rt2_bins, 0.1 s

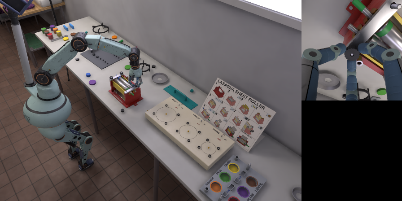R 423 -434 149, 0 -1 -100, -6 100 -1, 24, tips 0 -20 147, 18 10 147, -17 10 147. Base. Camera -436 -1447 1250, 51 51 -69, 71 -70 0

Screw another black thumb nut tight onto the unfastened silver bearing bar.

0 128 128 128 128 128 128 240 128 132 126 124 125 126 132 125 126 128 128 128
